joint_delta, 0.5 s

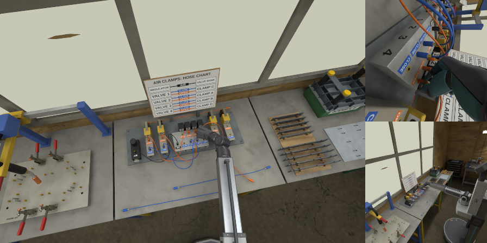R joints 12 86 305 45 -49 -124, 976 -100 82, 71 -24 -66, 26 96 -7, 0, tips 18 41 122, 16 62 122, 7 32 71, -8 29 64, -18 31 57. Torso joints 633. Base. Camera 493 103 1165, 47 -7 -88, -19 -98 -2

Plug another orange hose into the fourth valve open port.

R501493502503502494500t502532481i506468486m500500499r500500499l501500501 B500500500
